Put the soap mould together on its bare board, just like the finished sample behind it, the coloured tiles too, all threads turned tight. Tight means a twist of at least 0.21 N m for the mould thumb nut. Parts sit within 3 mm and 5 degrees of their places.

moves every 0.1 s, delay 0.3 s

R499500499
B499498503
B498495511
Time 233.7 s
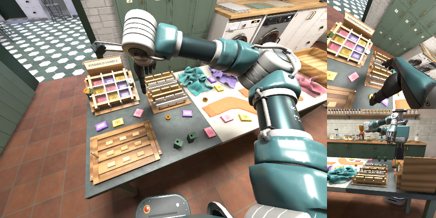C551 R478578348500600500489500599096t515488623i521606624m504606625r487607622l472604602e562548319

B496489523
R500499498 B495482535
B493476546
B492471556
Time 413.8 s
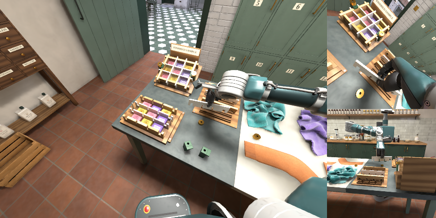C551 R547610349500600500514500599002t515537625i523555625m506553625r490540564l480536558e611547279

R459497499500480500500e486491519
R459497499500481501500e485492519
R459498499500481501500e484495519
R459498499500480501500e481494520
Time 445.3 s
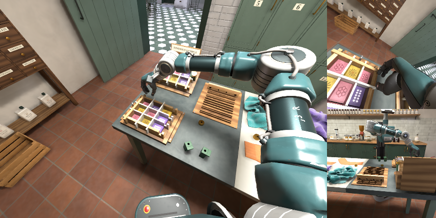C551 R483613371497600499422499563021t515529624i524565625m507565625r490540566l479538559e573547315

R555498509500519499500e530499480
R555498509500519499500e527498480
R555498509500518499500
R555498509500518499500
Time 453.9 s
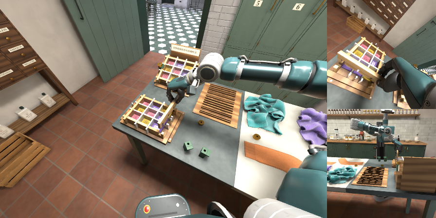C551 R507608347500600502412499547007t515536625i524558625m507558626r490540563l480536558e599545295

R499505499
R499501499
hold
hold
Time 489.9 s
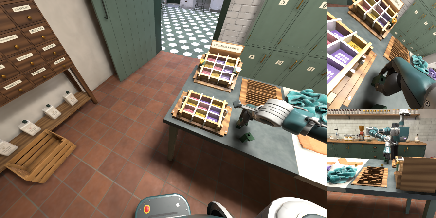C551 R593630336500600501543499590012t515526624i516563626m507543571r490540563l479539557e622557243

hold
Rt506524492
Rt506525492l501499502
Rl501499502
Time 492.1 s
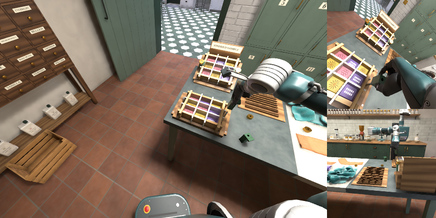C551 R569601347500600501543499590012t515526624i518563626m507544568r490540561l480536558e617560268

R448501523e469486549
R449501523e466492545
R448505522e463502543
R453505521
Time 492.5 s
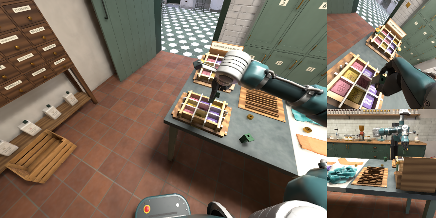C551 R548601357500600501543500590012t515526624i518563626m507544568r490540561l480536558e605558289

R458507518
R470509512
R482511507
R493508502
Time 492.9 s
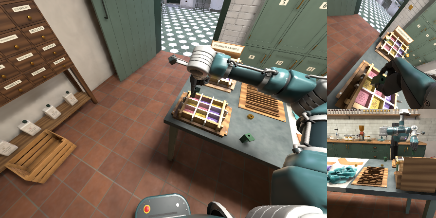C551 R527603367499600500543500590012t515526624i518563626m507544568r490540561l480536558e591559304

R497504500
R498500499
hold
hold
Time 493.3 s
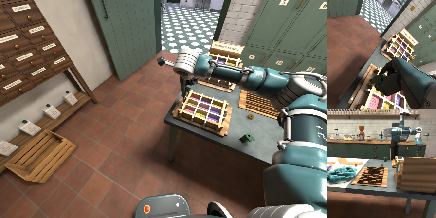C551 R523606369499600501543500590012t515526624i518563626m507544568r490540561l480536558e587560307

hold
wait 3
R500501500498503496500
R501504501497506493500
R500506501497505494500
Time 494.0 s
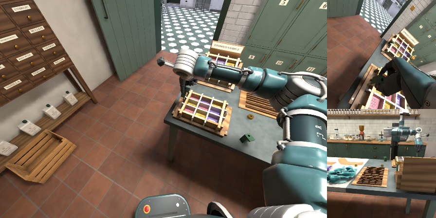C551 R522606369499600501543500590012t515526624i518563626m507544568r490540561l480536558e587561308

R500506499
R501506498500501499500
R500506498
R499507499
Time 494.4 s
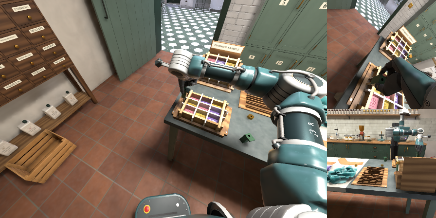C551 R523609369506600497548500588012t515526624i518563626m507544568r490540561l480536558e583561310

R498507499
R499506499
R499504499
R499503499
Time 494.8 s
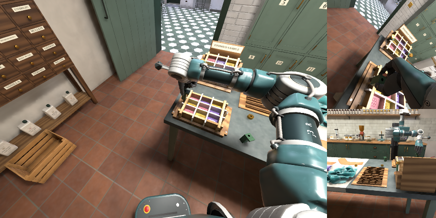C551 R523612369506600497549499587012t515526624i518563626m507544568r490540561l480536558e583562310

hold
R499500499
hold
hold
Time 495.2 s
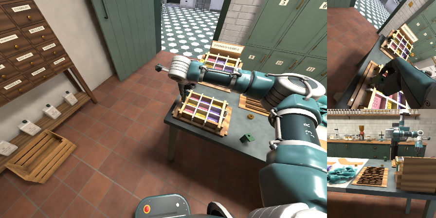C551 R523613369506600497549499587012t515526624i518563626m507544568r490540561l480536558e583563310

R500500499501501502500
R501501498502502503500
R501503498
R500504499501501501500
R499504499e500499500
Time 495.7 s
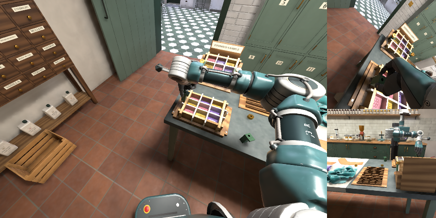C551 R523614369504600498550500587012t515526624i518563626m507544568r490540561l480536558e584564309

R499503499
R499501499
R499501499
hold
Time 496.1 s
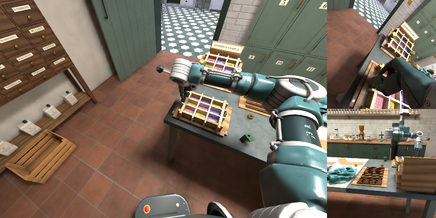C551 R523616369503600499550499586012t515526624i518563626m507544568r490540561l480536558e584564309

hold
hold
R499503499499499498500
R498508499498498497500
R498513499498498497500
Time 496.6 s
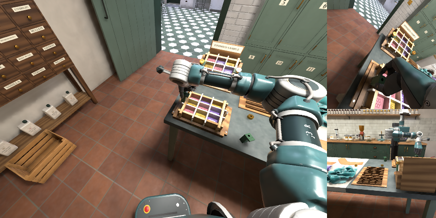C551 R523616369503600499551499586012t515526624i518563626m507544568r490540561l480536558e584564309

R499515499
R499514499
R499512499501500500500
R499509499
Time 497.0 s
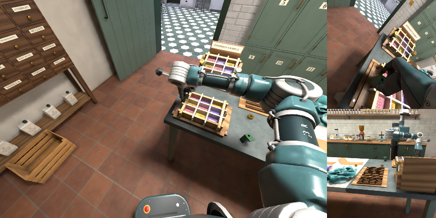C551 R523620369506600497549500587012t515526624i518563626m507544568r490540561l480536558e583566310

R500507499
hold
R500502499
hold
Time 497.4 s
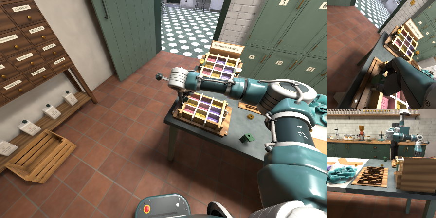C551 R523625369506600497549499587012t516526624i518563626m507544568r490540561l480536558e582568310

hold
R499501499t502519494i501482493l500499501
R499500499t501507498i501494498l500499500
Rt500499500i500501500l500501500
Ri501501500l500501500
Rt500498500i500502500
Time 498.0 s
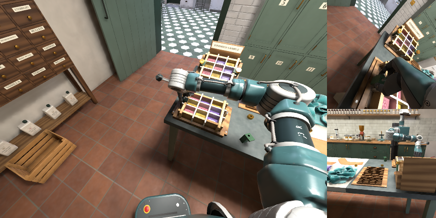C551 R523625369506600497549499587012t515526624i517563626m507544568r490540561l480536558e582568310

R500498499t500498500i500502500l501500500
R500488498t500495500i500507500m500500501r500500501l501500500
R500478498t500492500i499511500m500500503r500500502l500501501
R502471497500497500500t499493500i498511500m500500505r500501503l500502501e507486497
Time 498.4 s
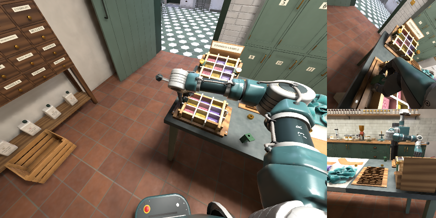C551 R523625369506600497549499587016t516523624i518566626m507544568r490540561l479536558e582568310

R505471494500493500500t499499500i498504500r500501503l500502501e513483493
R513478488500486501500m500500503r500500502
R520488482500480501500i499498500r500500502
R528494477500473501500m500500501l500501500
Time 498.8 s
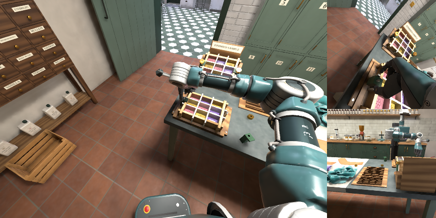C551 R524615368506600498545499589028t515516624i516576626m507543572r490541564l479538559e585563309

R532497474499468501500t500501500
R534498472499466502500r500500501
R534499472499466502500
R533499472499466502500
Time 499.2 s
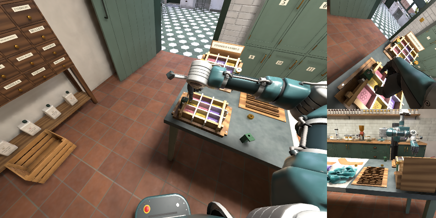C551 R535612360506600500511499599025t515519624i515575626m507543574r490540565l479539559e602561293

R533500473499466502500
R534501473499466502500
R535502473499466502500
R534503473499466502500
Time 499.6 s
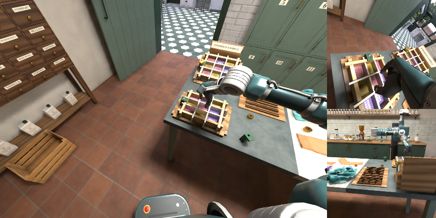C551 R550612349504600502459500591025t515519624i515575626m507543574r490540566l479539559e616560270

R534503473499466502500
R534503473498466502500
R533503473498466502500
R533504473499465502500
